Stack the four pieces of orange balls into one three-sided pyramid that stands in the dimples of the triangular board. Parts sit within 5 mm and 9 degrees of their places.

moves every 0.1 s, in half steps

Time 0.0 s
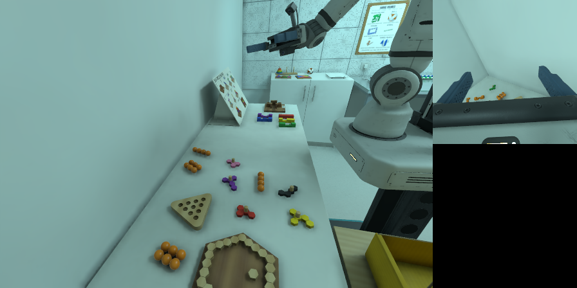C529 R529509411415507448450524583110e638442407

R500500500500500500460
R494510501502498498460
R484524504507498493460
R484554498514494484460
R496586486523488477460
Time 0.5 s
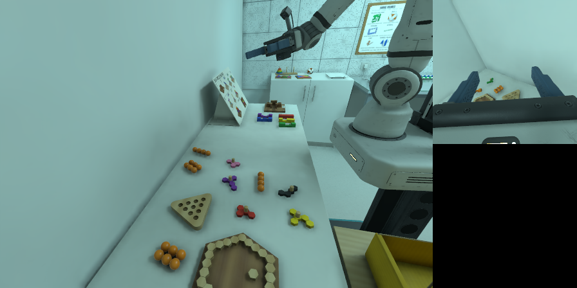C529 R527516411418516446449522583082e635442409

R511614473533482470460
R518628466536476468462
R520634463540472467500
R514636466541468469500
R511636471543462471500
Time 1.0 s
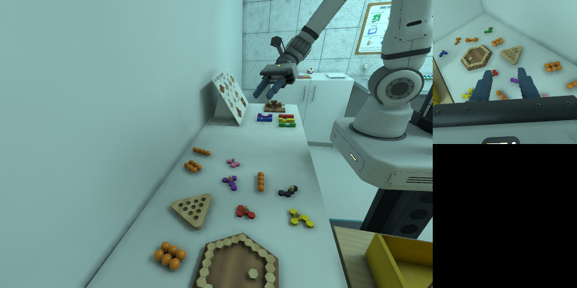C529 R530549403440555441435510575040e621444415

R507636473543458473500
R507636473544456477500
R507634471544454481500
R507634471543450485500
R505632471541448487500
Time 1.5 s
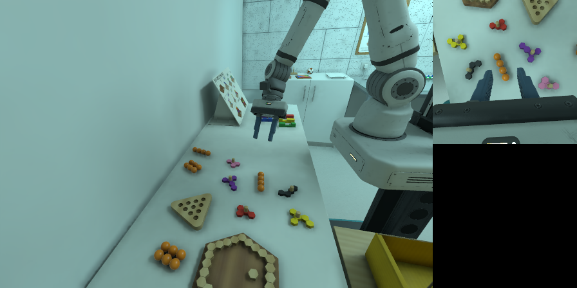C529 R532584395475583451411500545040e594452417

R503622475535452490500
R503604475529460493500
R504578481519472494500
R502550486509484495500
R499526492
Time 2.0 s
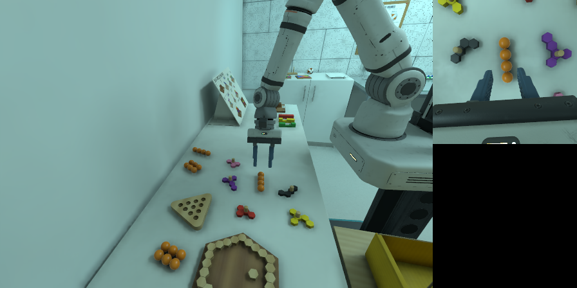C529 R532604391492592463402500520040e573464411

hold
hold
hold
hold
R495520495
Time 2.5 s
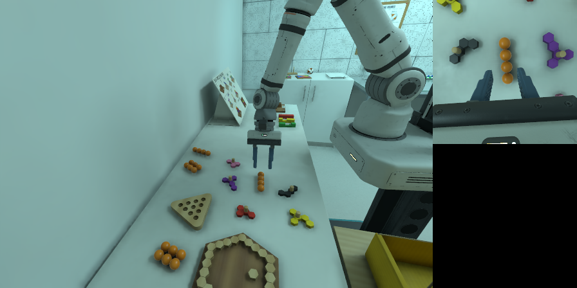C529 R532606390493592463402500520040e572465411

R493540489
R492550487
R494542487500498500491
R499530490
R499518492
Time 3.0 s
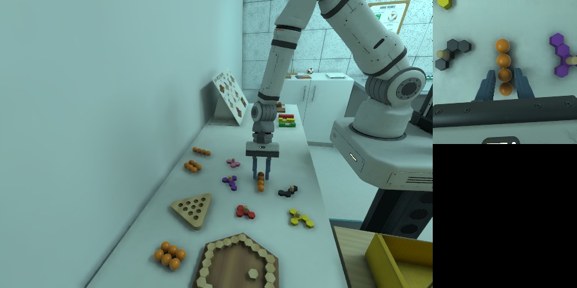C529 R531615387493592463402500519031e564473409

R500508496
R500502498
hold
R500500500500502500483
hold
hold
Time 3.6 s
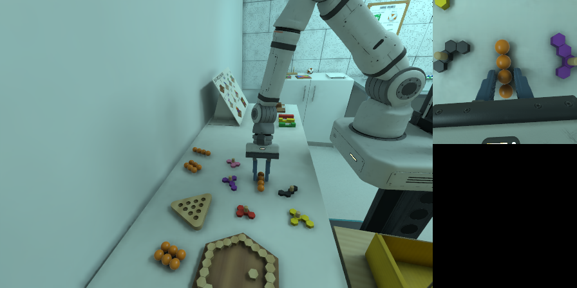C529 R531617387493592463402500519029e563474408

hold
hold
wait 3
R502484500500498502500
R506468501
R512440503500498504500
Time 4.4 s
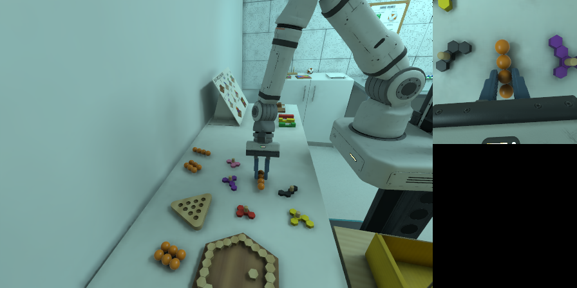C529 R531615387492592463402499519022e565471408

R516424502501496506500
R510428499501486512500
R499448492504470518500
R478472484507448525500
R463488478512428533500
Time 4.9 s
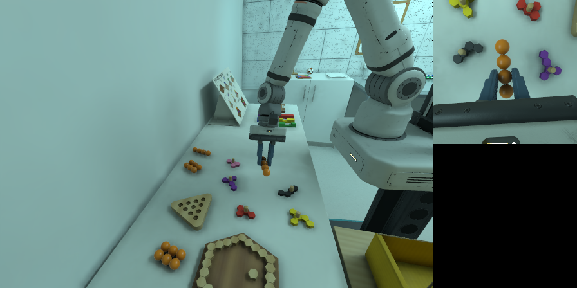C529 R531599385488592463401486498022e578461408

R455498473517416538500
R450500470519410542500
R450498470523406542500
R450498470527406539500
R450498470529404537500
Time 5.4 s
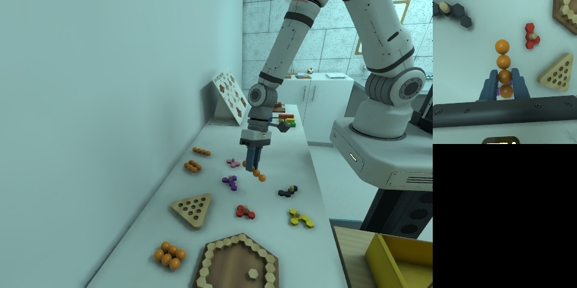C529 R519599378483594469442465427022e575463401

R450498470530404535500
R450498472534404532500
R452498469538404530500
R452498469539402526500
R450498470541402521500
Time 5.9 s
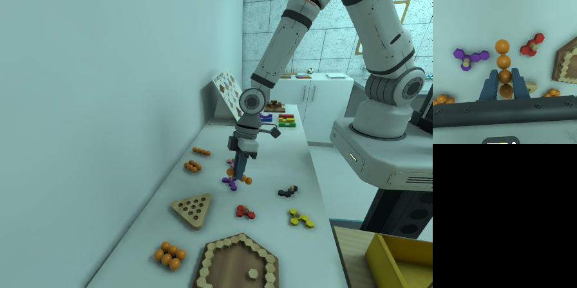C529 R507598370478596482527488404022e572466393

R450498472542404517500
R450498472544404515500
R450498472544404511500
R450498472545404507500
R450500470547406503500
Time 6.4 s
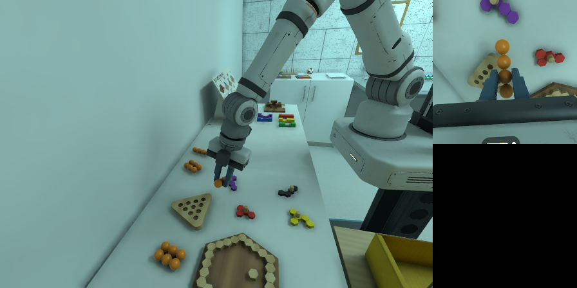C529 R494598363476597500589522460022e568473384

R450498470546408501500
R450498470546412497500
R450498472545414493500
R452500469543416489500
R452504471541422485500
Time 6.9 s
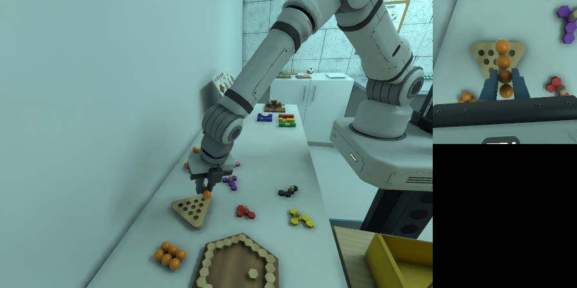C529 R483598356473595517591519536022e563483374

R455520473533438486500
R457536479523456489500
R470540485511476495500
R481532492504490500500
R492516497
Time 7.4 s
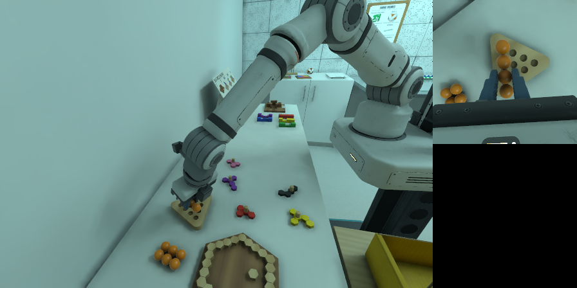C529 R473605351473593526569500572022e556496369

R498506498
hold
hold
hold
R500512500
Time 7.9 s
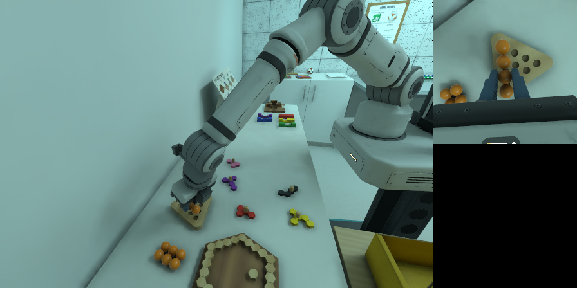C529 R472606350472592526569500572022e556497368

R498524502502502500500
R498530502
R496526502
R496518504
R496512504
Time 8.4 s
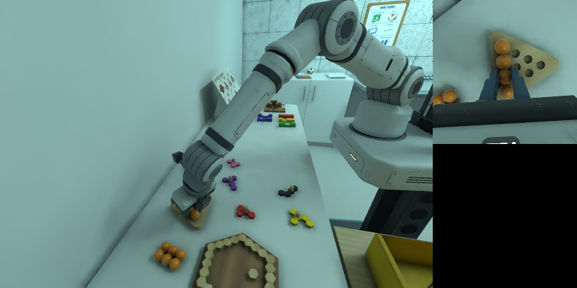C529 R471612351473592527570500572022e554501368

hold
hold
hold
R500500500500500500510
hold
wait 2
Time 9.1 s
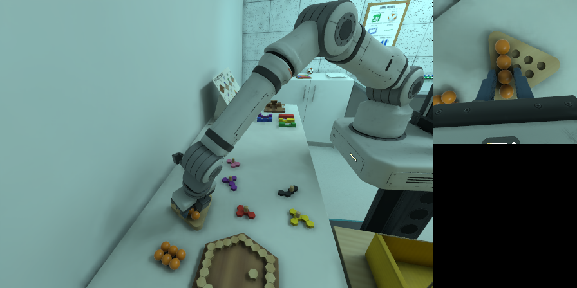C529 R471613351473592527570500572032e554502368

hold
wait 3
R504484498
R507468493498500502540
R512444486498498502540
R514432482495502505540
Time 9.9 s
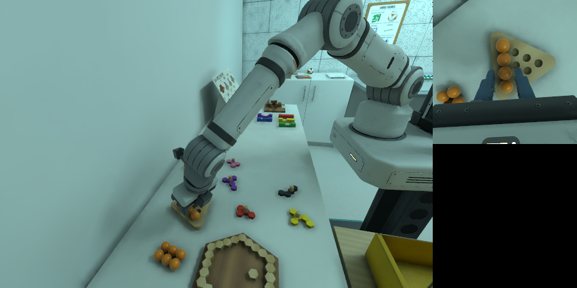C529 R473607350472592526570501572034e556497368

R507444477485514508540
R501470472471530513540
R490496463451550514536
R485506455435566512500
R480510452424574505500
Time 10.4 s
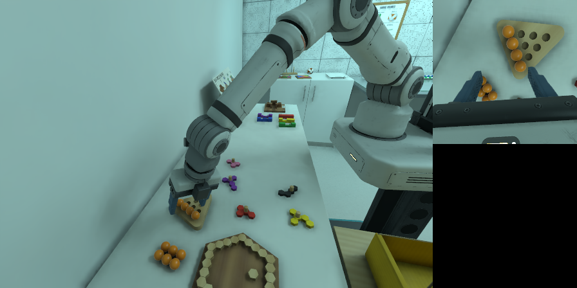C529 R472600342468594506587527542079e559490371

R480512450421578495500
R478512450421578481500
R480512450426574470500
R481514456440560467500
R486518465456544469500
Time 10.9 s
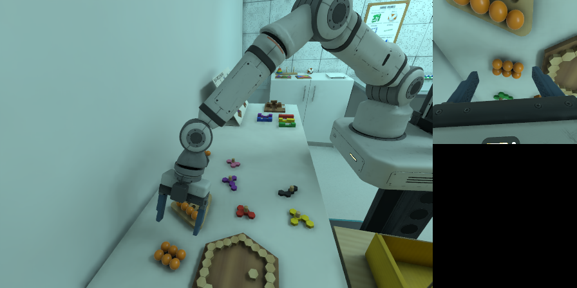C529 R467603330474591467593514465088e553496376

R491520479473526479500
R497520490489512489500
R500514498
hold
hold
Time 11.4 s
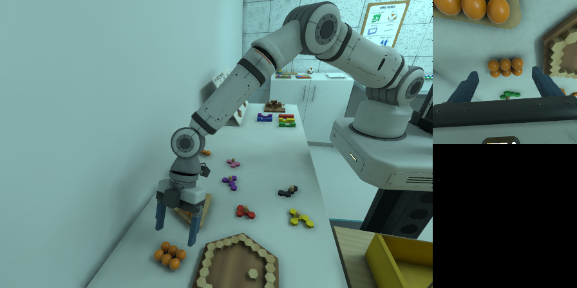C529 R466607327478589459589500454088e550501377

hold
R497516492
R494534483
R491544479
R492536481498500500491
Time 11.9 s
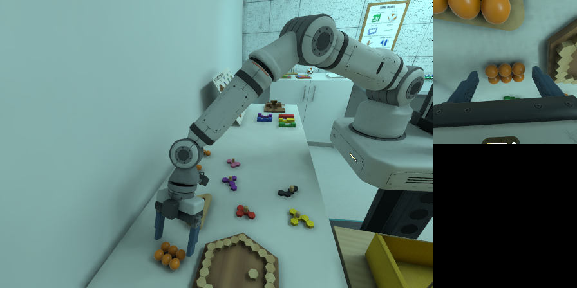C529 R464613324479589459589500454088e548507375

R494526487
R497518492
hold
hold
hold
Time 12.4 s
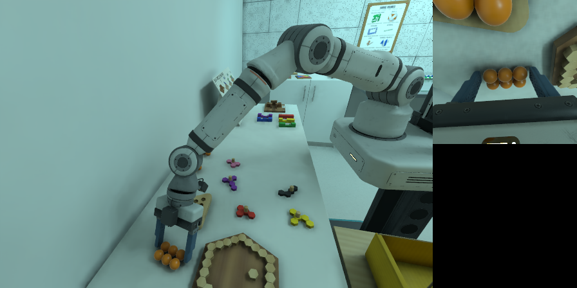C529 R464617322479588458589500454079e547511374

R500500500500500500483
hold
hold
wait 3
R500486500502500500490
R500468500
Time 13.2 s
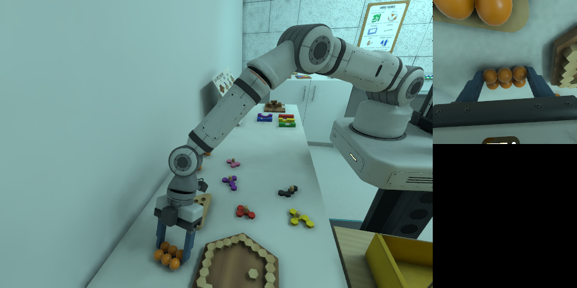C529 R464616322479589459589500454070e547510374

R500438498500498502500
R502422500500500500500
R500420504498508496500
R503438510495522491500
R504464518490544481500
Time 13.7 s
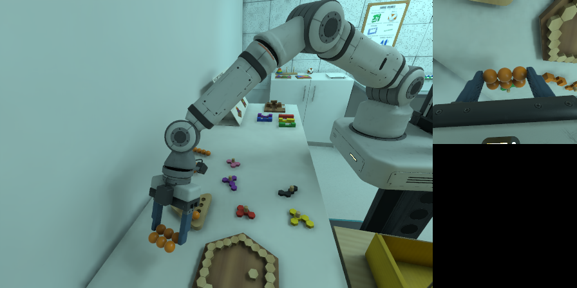C529 R464600323478588459585497448070e551500376

R507484523487564473500
R507498529482580466500
R508498531480586464500
R508498533479590462500
R510498533479590462500
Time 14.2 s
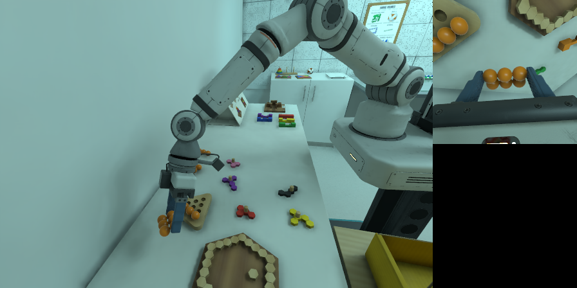C529 R466598330476589460530468410070e553494379

R510498533478592464500
R510498533478592464500
R510500533478592464500
R508500533476590465500
R508500533476590467500
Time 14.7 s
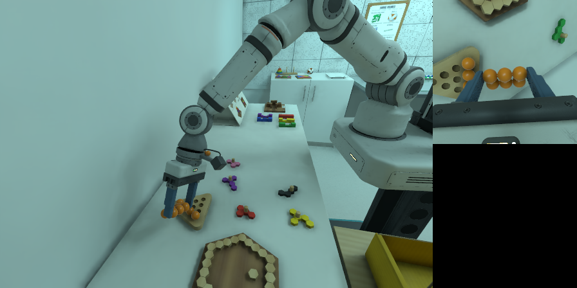C529 R468598339473589463448454428070e555490383

R508498533476590467500
R510496533476592467500
R508498533474592467500
R508498535474592467500
R510498533474590467500
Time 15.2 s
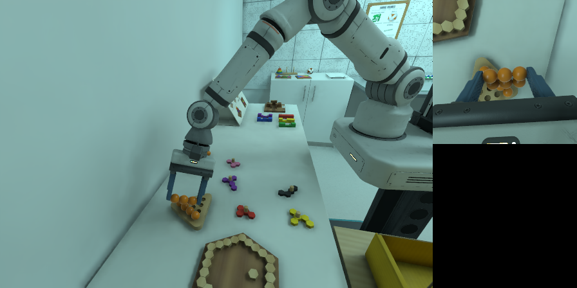C529 R470597346471589465406466492070e556486386

R510498531474590469500
R510502531474586471500
R505508528477572475500
R504514520484554482500
R503520510491532489500
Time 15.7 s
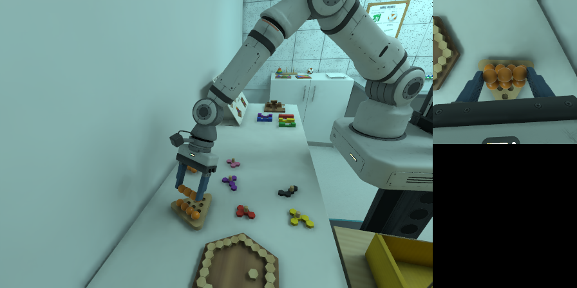C529 R472599354469589467423497564070e557484389

R502520504496514496500
R502514502500504498500
hold
R500500500500500500500
hold
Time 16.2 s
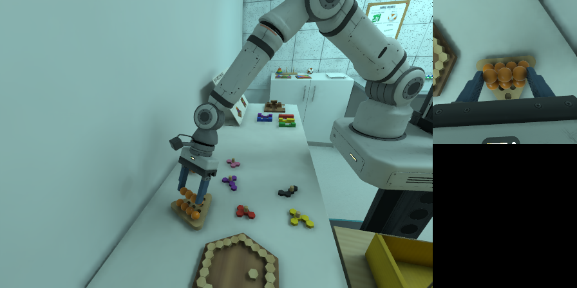C529 R472601355469589468428500569070e556485389

hold
hold
R500512500
R498526500500502500500
R496532496
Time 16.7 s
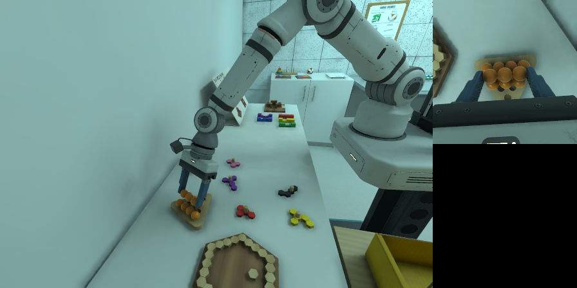C529 R472604355468589468428500569070e555487389

R495524495
R495516495
R496510496
hold
hold
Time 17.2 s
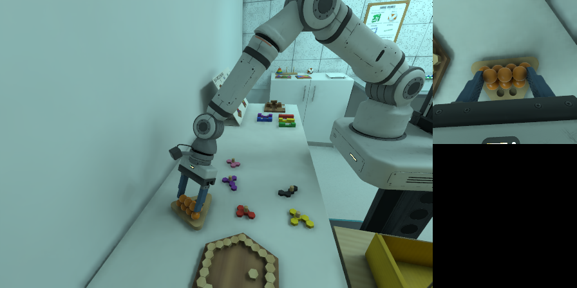C529 R471608354468589468428500570070e553490388

R500502500500500500510
hold
hold
hold
hold
hold
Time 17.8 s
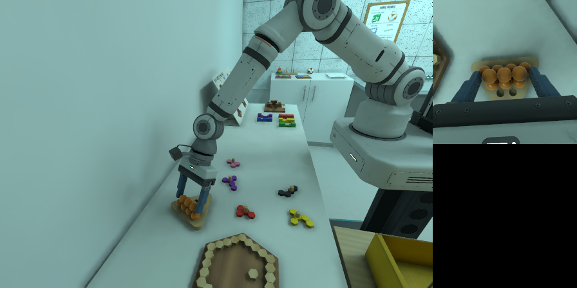C529 R471608354468589468429500570080e553490388

R504488504
R511474509
R516456516500500502500
R517450524504496504484
R514462537513484507500
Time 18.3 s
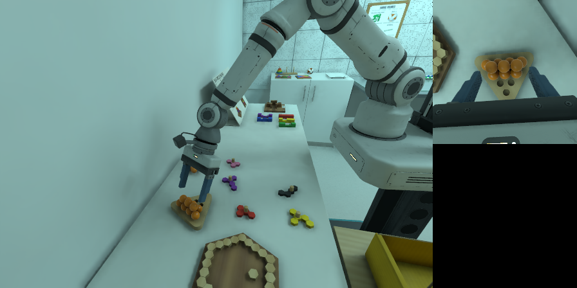C529 R474600358467589469427497568074e557483390

R510482547525470511500
R504500564540452513500
R503506576552436514500
R502508586562426511500
R503508590565424508500
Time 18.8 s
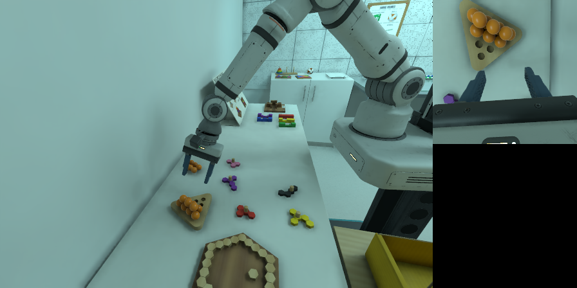C529 R475600376468594490406470518064e559480393

R501508591569422504500
R501508591568422498500
R500508589567424490500
R500510585565430486500
R499516573555442485500
